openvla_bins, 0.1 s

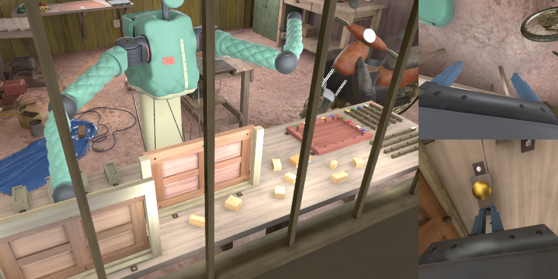R -470 364 1287, 1 84 54, -43 -48 76, 12. L 520 -559 2286, 0 84 54, 86 -28 43, 110. Base. Camera 1038, 0 -84 -54

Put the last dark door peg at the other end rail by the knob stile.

128 125 126 128 128 128 0 128 128 128 128 128 128 255 128 128 128
